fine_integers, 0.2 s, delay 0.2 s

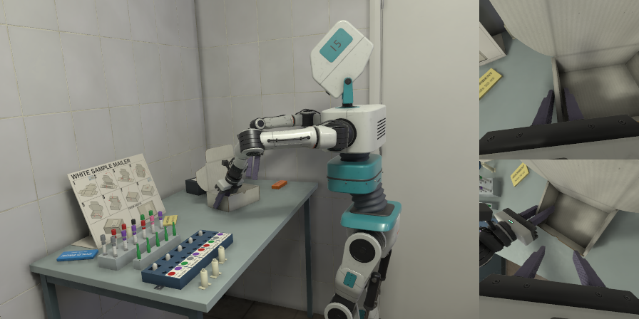R 512 68 139, -5 42 -91, 11 -90 -42, 71. L 622 205 25, 59 -14 -80, -23 -97 0, 26. Base. Camera -352 1555 559, 52 -83 -19, -85 -52 -6
51232,6821,13916,-27028,-1587,331,7148,62230,20461,2491,28925,-3303,9695,2613,0,0,0

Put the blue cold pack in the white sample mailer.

51220,6820,13885,-27027,-1587,332,7148,60794,20807,6850,28929,-3300,9703,2613,4,5,1
